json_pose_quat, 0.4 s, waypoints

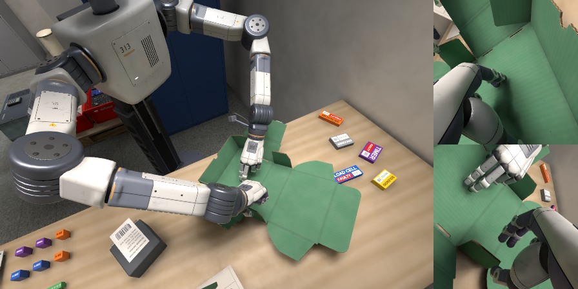R 637 -174 104, 35 -3 -94, -9 99 -7, 36, tips 15 22 124, 24 72 125, 6 73 125, -10 40 67, -22 39 60. L 536 -13 15, 3 -3 -100, -18 98 -4, 96, tips 15 13 123, 24 -105 125, 7 -105 126, -10 -40 66, -21 -39 60. Base. Camera 716 -387 726, -39 46 -79, 84 53 -11
{"right": {"position": [0.637, -0.174, 0.104], "rotation": [0.176, -0.051, 0.983, -0.024], "gripper": 0.036, "thumb": [0.015, 0.022, 0.124], "index": [0.024, 0.072, 0.125], "middle": [0.006, 0.073, 0.125], "ring": [-0.010, 0.040, 0.067], "little": [-0.022, 0.039, 0.060]}, "left": {"position": [0.536, -0.013, 0.015], "rotation": [0.016, -0.090, 0.996, -0.018], "gripper": 0.096, "thumb": [0.015, 0.013, 0.123], "index": [0.024, -0.105, 0.125], "middle": [0.007, -0.105, 0.126], "ring": [-0.010, -0.040, 0.066], "little": [-0.021, -0.039, 0.060]}, "base": [0.000, 0.000, 0.000]}

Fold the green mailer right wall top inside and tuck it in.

{"right": {"position": [0.650, -0.175, 0.070], "rotation": [0.176, -0.052, 0.983, -0.024], "gripper": 0.035, "middle": [0.006, 0.072, 0.125], "little": [-0.021, 0.039, 0.060]}, "left": {"position": [0.535, -0.012, -0.002], "rotation": [0.007, -0.089, 0.996, -0.005], "thumb": [0.014, 0.008, 0.124], "middle": [0.005, -0.110, 0.126], "ring": [-0.011, -0.040, 0.066], "little": [-0.021, -0.039, 0.059]}, "base": [0.000, 0.000, -0.001]}
